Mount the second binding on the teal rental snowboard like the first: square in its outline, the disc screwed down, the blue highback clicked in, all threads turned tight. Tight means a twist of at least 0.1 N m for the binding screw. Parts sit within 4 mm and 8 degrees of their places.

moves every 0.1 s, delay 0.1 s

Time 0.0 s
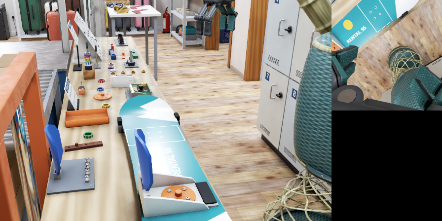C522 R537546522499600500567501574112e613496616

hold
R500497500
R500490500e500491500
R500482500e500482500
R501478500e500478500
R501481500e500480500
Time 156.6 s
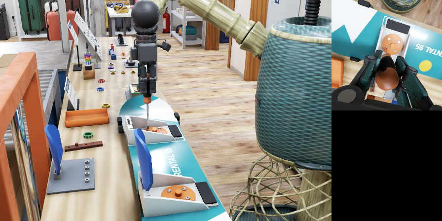C522 R484592529500600499518499402030e508522646

hold
R500504500501500499500
R500503500500496499500
R500499500500496500500
R501494500500496500500
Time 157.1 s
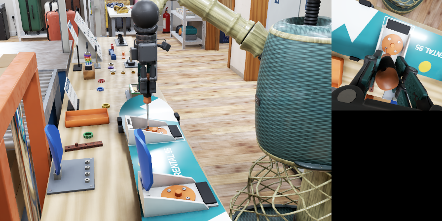C522 R484592529500600499522499402030e508522646

R504491501501492500500
R506492502501483500500
R506497502500467500500
R504499501499453499500
R503500501500448499500e488525505
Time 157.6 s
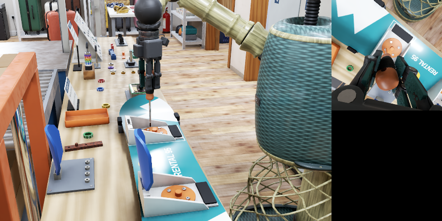C522 R486589529500600500565500424030e506526648

R503500501500446500500
R504500500500446500500
R504499500500447499500
R504500501500446499500e490523501
R503500501500446500500e491523501
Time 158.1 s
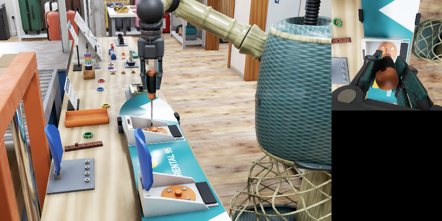C522 R488589530500600500600500506030e502536649

R503500501500446500500
R504500501500446500500
R504500500500446499500e493519500
R503500501500446499500e492522498
R503500501500446500500
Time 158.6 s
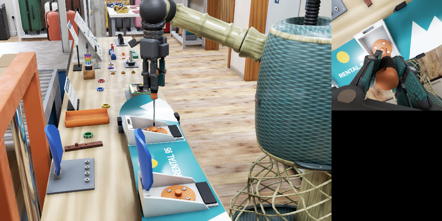C522 R490589531500600500537500593030e497549649

R504500501500447500500
R504499500500447500500
R503500500500448500500e494519496
R503500500500448499500
R503500501500448499500
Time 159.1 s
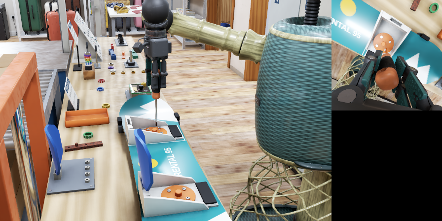C522 R492589531500600500442500582030e494559648

R504499501500449500500
R504499501500450500500e496516497
R502500500500464500500
R500500500500484500500
hold
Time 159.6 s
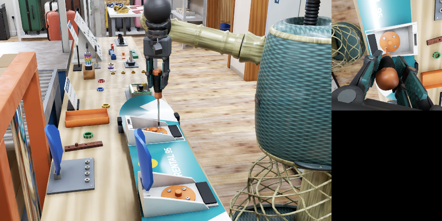C522 R493589531500600500403500524030e493565646

hold
R501501500e501496501
R502502500e503490504
Re504487505
R501502500e503490504
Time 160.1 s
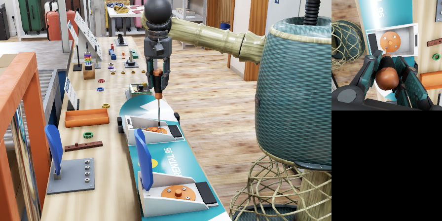C522 R494589532500600500403500524030e494561648

R500505500e501497503
R500509500500504500500e500502502
R501506500500522500500
R502504500500540500500
R502504500501549500500
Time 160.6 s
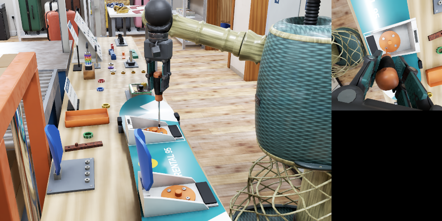C522 R494591532500600500415500552030e495557649

R501504500501551500500e504487503
R501504500500551499500
R501504500500551499500
R502504499500552500500
R502504498501553500500e506482500
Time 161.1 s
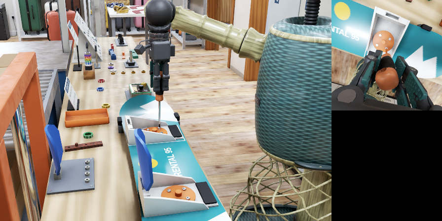C522 R494591532499600500495500600030e498548651

R501504498501554499500e506483501
R500504499500554499500e507482501
R500504499500554500500e507482501
R501504498500553500500e507482499
R500504498501554500500e508480498
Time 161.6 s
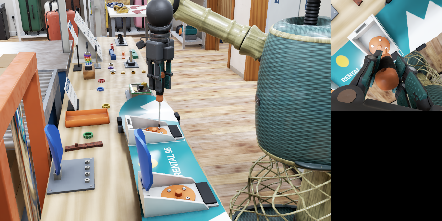C522 R495591531500600500581500558030e502537651

R500504498500554500500e509479498
R500504499500554500500e510479498
R499504499500554500500e510478497
R499504499501554500500e511477496
R499504500501554500500e512477495
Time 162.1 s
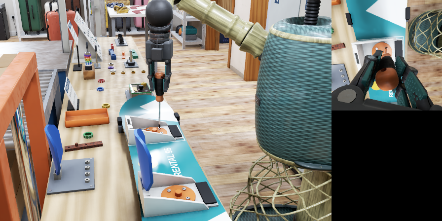C522 R494591530500600499592500462030e508524649

R500504500501554500500e513477495
R500504500501554500500e513475493
R500504500501554500500e514474491
R500504500501553499500
R500504500501554499500
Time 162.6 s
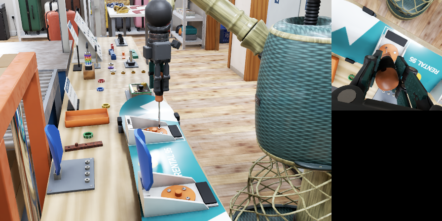C522 R494591530499600499517499401030e516511646

R500504500501554499500
R501504500501553500500
R501504500501554500500e519474486
R500504501501554499500
R500504501501554499500
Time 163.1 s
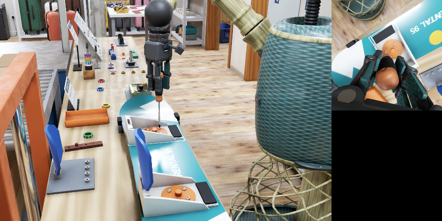C522 R494591531500600499425499433030e527496640

R501504501501554500500
R502504500501553500500
R501504500501538499500
R500504500501516499500
R500504501501504499500
